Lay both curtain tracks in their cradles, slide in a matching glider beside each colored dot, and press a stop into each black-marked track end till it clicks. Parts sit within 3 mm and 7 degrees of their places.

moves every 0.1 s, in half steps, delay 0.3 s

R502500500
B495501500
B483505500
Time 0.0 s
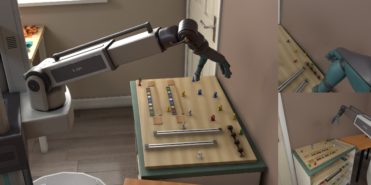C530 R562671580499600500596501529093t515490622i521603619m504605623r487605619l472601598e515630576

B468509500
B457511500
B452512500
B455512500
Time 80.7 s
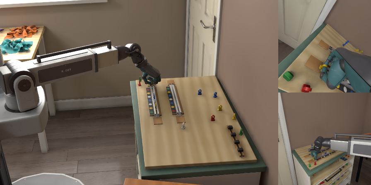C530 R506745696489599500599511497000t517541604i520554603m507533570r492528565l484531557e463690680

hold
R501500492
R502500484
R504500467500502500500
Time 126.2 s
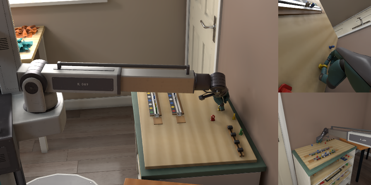C530 R588745637534594497496505600000t518538604i519558603m506536587r492531578l482532570e550693611

Rt500504497i501495497m500500499r500500499
Rt502516488i503485488m500499496r500499496l501500498
Rt505525477i506478477m500498496l502499496
R500498500t505527474i506476473m500498496r500499496
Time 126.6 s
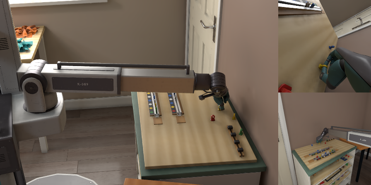C530 R588745637534594497496505600000t518539605i520554603m506536587r492531578l482532570e550693611

R500488500t505529473i507475473m500498496r500499496l502500496
R500474500500502500500m500498496r500499496l502500496
R495458507500506500500i507475472m500499496r500499496l501500496
R488448516500510500500m500499496r500499496l501499496
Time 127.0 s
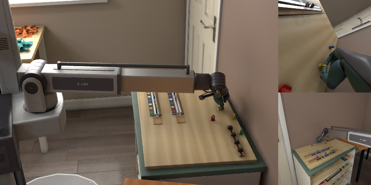C530 R588745637534594497496505600000t518540603i520554603m506534582r492530574l483531566e550693611

R472452534500524500500m500499496r500499496l500499496
R456464554500538500500m500499496r500499496l500500497
R446478567500546500500m500499496r500499496
R443488572500550500500m500500496r500500496l500501498
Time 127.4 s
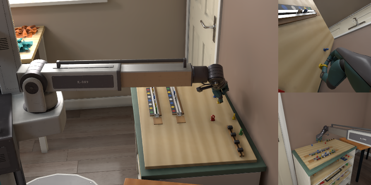C530 R586735639534594494503505600000t518541604i520554603m507533577r492529570l484530561e548686613

R441494574500550500500
R443498574502550500500
R443500574502552500500m500500498r500500497l501500500
R441502574502552500500
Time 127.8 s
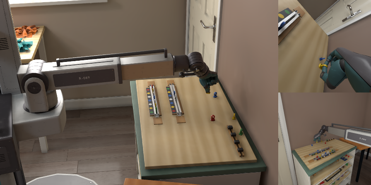C530 R573731654530594482538505592000t518541604i520554603m507532572r492528566l483531557e529681630

R441500576500552500500
R443500574500552500500
R445500572502552500500
R445502572502552500500
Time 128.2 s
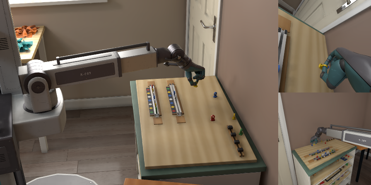C530 R560731670521594473571505571000t518541604i520554603m507532570r492528564l483531556e510681651

R445504572500552500500
R445506572500552502500
R446512569500550502500
R452522563500546502500
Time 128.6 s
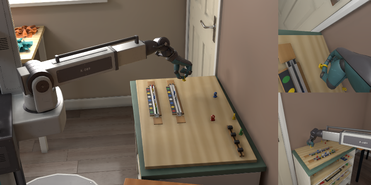C530 R547731686509594467593504537000t518541604i520554603m507532570r492528564l483531556e497681674

R463536545502534500500
R479544527500522500500
R491540511500510502500
R501530504
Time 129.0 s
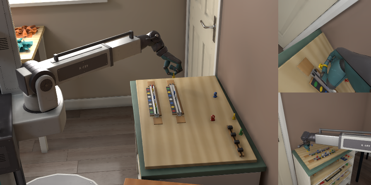C530 R535735700497594465600504502000t518541604i520554603m507532570r492528564l483531556e489684696

R502516500
hold
R500500498
hold
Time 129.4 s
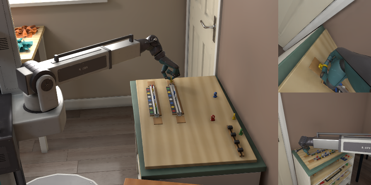C530 R532743703495594466600504496000t518541604i520554603m507532570r492528564l483531556e488691702

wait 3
R504498498
hold
R502500498
hold
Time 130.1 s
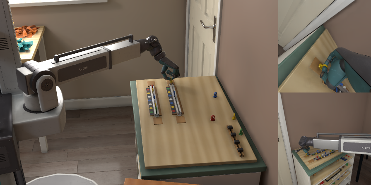C530 R532743703495594466600504496000t518541604i520554603m507532570r492528564l483531556e488691702

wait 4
R501504496501498504500
R501508492499496506500
R500506484
R501504478501498504500
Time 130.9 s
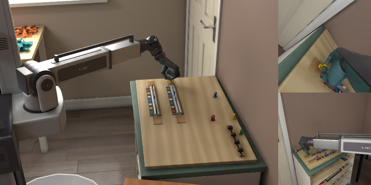C530 R532743703494594466600505496000t518541604i520554603m507532570r492528564l483531556e488691702

R502502469
R504500465
R502500469
R503500475
